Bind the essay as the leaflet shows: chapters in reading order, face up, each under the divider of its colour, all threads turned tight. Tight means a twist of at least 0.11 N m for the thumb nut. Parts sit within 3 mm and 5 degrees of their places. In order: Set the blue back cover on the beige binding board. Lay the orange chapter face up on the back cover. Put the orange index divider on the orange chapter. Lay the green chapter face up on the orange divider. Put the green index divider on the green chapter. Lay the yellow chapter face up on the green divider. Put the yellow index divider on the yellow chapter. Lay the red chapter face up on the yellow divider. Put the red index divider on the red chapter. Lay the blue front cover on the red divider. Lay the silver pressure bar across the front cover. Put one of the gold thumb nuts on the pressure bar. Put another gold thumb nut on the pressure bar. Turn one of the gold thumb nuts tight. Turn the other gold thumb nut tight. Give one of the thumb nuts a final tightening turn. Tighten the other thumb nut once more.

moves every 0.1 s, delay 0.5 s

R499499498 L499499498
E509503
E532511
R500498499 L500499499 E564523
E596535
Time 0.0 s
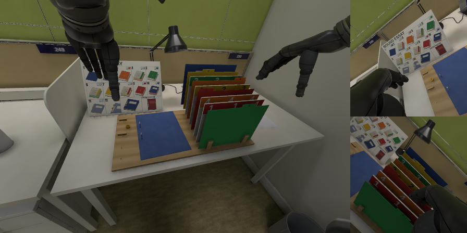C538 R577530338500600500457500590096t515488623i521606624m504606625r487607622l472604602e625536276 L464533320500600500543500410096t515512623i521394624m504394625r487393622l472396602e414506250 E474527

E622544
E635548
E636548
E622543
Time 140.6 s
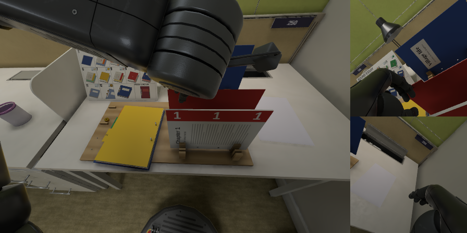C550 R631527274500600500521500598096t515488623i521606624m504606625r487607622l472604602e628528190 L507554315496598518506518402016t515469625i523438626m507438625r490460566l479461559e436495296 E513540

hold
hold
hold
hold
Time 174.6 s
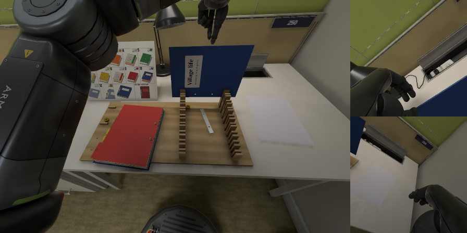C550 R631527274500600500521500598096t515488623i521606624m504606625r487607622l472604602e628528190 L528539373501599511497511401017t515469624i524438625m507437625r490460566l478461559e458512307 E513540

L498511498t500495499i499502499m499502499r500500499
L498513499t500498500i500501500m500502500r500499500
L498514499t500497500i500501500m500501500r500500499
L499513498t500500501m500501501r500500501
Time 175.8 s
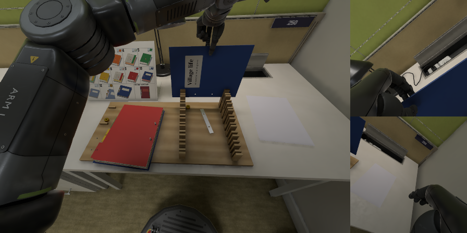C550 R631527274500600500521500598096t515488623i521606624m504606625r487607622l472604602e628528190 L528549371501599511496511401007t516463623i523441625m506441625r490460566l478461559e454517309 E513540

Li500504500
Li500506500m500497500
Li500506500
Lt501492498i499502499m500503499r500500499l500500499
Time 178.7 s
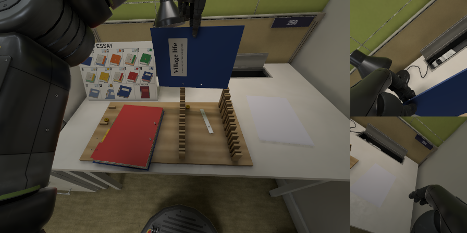C550 R630527274500600500521500598096t515488623i521606624m504606625r487607622l472604602e628528190 L502533373500600499496499400000t515461624i525450625m505448624r490458557l478459551e438511307 E513540

L435501499497497499500
L445502495495493497500
L460505488492488494500
L473508482489483491500i495511495r500499499
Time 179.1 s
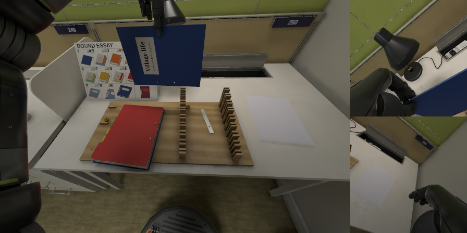C550 R631527274500600500521500598096t515488623i521606624m504606625r487607622l472604602e628528190 L472533375500600499496499400000t515462624i525450625m505448624r490458556l478459551e414514303 E513540

L482509478487480490500
L485511476486479489500
L485512475486478489500
L485512475486478488500e483507489
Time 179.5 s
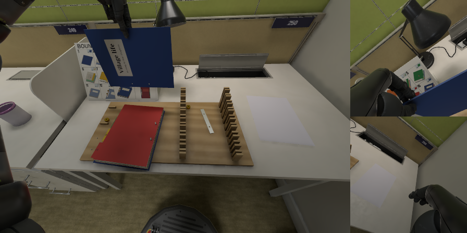C550 R631527274500600500521500598096t515488623i521606624m504606625r487607622l472604602e629528190 L449534372506600492506492401000t515462624i525450625m505448624r490458556l478459551e401519298 E513540

L486511475486478488500
L486511475485479488500
L486512474485479489500
L485512474485478489500
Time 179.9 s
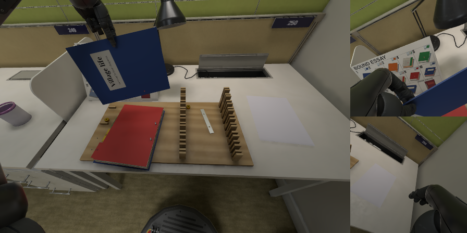C550 R631527274500600500521500598096t515488623i521606624m504606625r487607622l472604602e628528190 L443539364524595480529473408000t514461624i521450625m505449624r490457556l478459551e394522294 E513540

L486512474486478488500
L486513473486478488500m500506498
L486513473485478488500
L486513474485479488500
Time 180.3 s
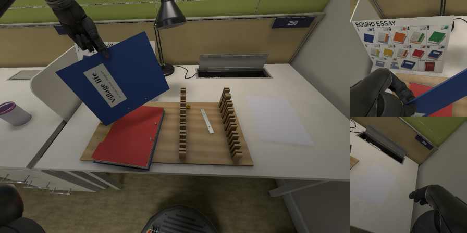C550 R631527274500600500521500598096t515488623i521606624m504606625r487607622l472604602e628528190 L438544353548584473549449430000t514462624i521450625m505449624r490457556l478459551e386527289 E513540

L488516476487482488500
L489521480489485487500
L491530486491489486500
L492537493493494485500
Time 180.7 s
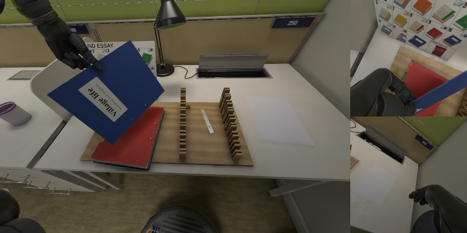C550 R631527274500600500521500598096t515488623i521606624m504606625r487607622l472604602e629528190 L434549342569568477557428461000t514462624i521450625m505449624r490457556l478459551e377534281 E513540

L494541498496498485500
L495543500497500485500
L496538500498500487500
L497530500499500490500
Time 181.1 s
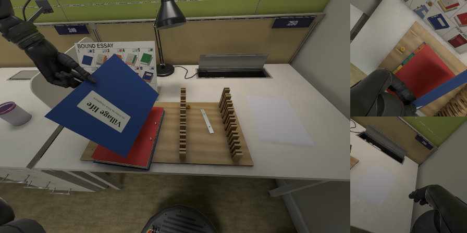C550 R631527274500600500521500598096t515488623i521606624m504606625r487607622l472604602e629528190 L429559332587548487547412491000t514462624i521450625m505449624r490457556l478459551e369543269 E513540

L498516500500500494500
hold
L500499500t503480492i500511496m500505498
hold
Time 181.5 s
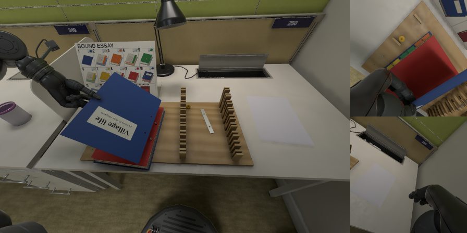C550 R631527274500600500521500598096t515488623i521606624m504606625r487607622l472604602e629528190 L428574332595529487529404496000t514462624i521450625m506449624r490457556l478459551e366548262 E513540

hold
hold
L501499500
L502499500
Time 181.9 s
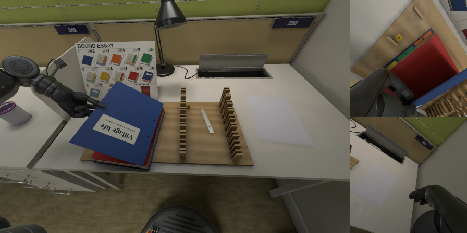C550 R631527274500600500521500598096t515488623i521606624m504606625r487607622l472604602e629528190 L427580332597522487522403497000t514462624i522450625m506449624r490457556l478459551e366549261 E513540

hold
hold
hold
L499504499498499498500
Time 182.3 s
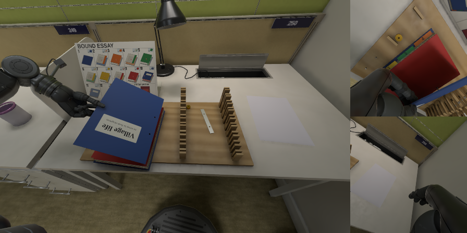C550 R631527274500600500521500598096t515488623i521606624m504606625r487607622l472604602e629528190 L427580332597523487522403497000t515463624i524451625m506448624r490457556l478459551e366549261 E513540

L498510499496498497500
L497515499494498496500
L497517498493498495500
L497516498494498496500
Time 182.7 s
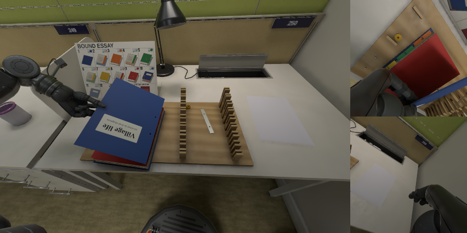C550 R631527274500600500521500598096t515488623i521606624m504606625r487607622l472604602e629528190 L428580332596523487522403497000t515463624i524451625m506448624r490457556l478459551e366549261 E513540

L497513498495499497500
L498509499497500499500
L499505500499501501500
L500502501499502502500
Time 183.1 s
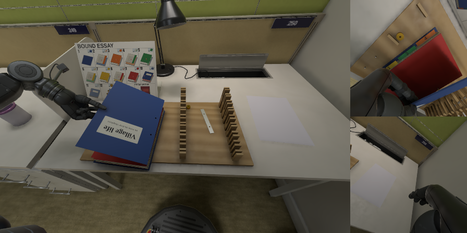C550 R631527274500600500521500598096t515488623i521606624m504606625r487607622l472604602e629528190 L427586331598516488517402505000t515463624i524451625m506448624r490457556l478459551e366550261 E513540

L500500501499503501500
L500499501499504501500
L499499500498504500500
L499498500499502500500
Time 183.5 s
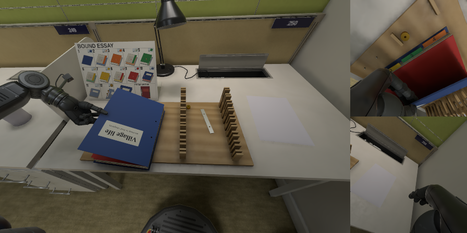C550 R631527274500600500521500598096t515488623i521606624m504606625r487607622l472604602e629528190 L426590331598514487515402510000t515463624i524451625m506448625r490457556l478459551e366550262 E513540

L499499500500500500500t503479491i496509495m500506496
L499498499501497500500
L499498498502495499500
L499498498503494499500
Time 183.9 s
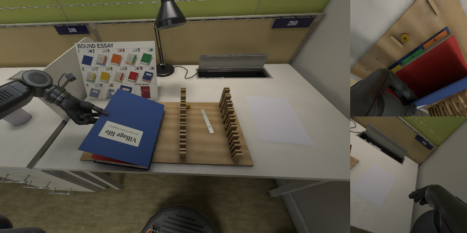C550 R631527274500600500521500598096t515488623i521606624m504606625r487607622l472604602e629528190 L426591331597516483517402511000t515463624i524451625m506448625r490457556l478459551e367550265 E513540

L498499499502495500500
L497501500501497502500
L496503500501499503500
L495505501500502503500
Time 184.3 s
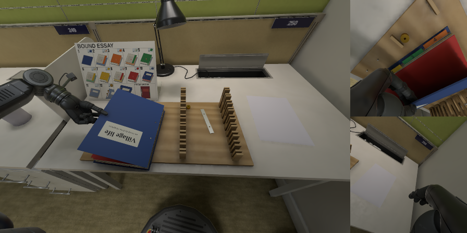C550 R631527274500600500521500598096t515488623i521606624m504606625r487607622l472604602e629528190 L425590331598515484517402511000t514462624i523450625m507448624r490457556l478459551e366550263 E513540

L495507501499503503500
L494512501499502503500
L494516501500501504500t504481492
L495519500501500504500
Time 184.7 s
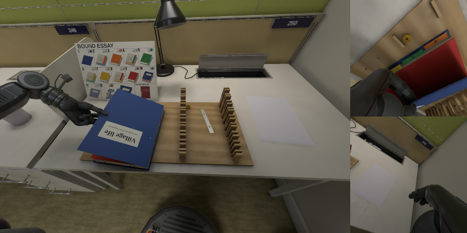C550 R631527274500600500521500598096t515488623i521606624m504606625r487607622l472604602e629528190 L425591331598517490518402509000t515462624i523450625m507448624r490457556l478459551e365550261 E513540

L496519500501500503500
L498512500500500502500
L499504500
hold
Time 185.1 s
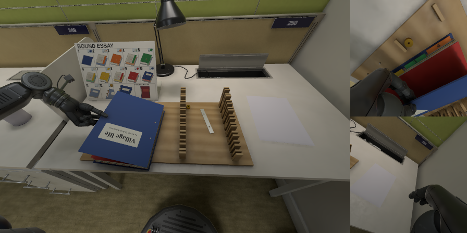C550 R631527274500600500521500598096t515488623i521606624m504606625r487607622l472604602e628528190 L423595331597522487523403509000t515461624i523450625m507448624r490457556l478459551e366550263 E513540

hold
hold
hold
Lt504482493m498508496
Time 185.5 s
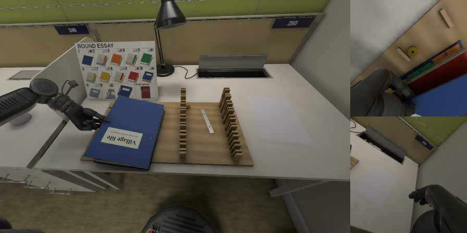C550 R631527274500600500521500598096t515488623i521606624m504606625r487607622l472604602e629528190 L422602332596525487526404508000t515461624i523450625m507447624r490457556l478459551e366551263 E513540

L499499500
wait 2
L499501500501500504500
L499502501501500508500
L500503502501499510500
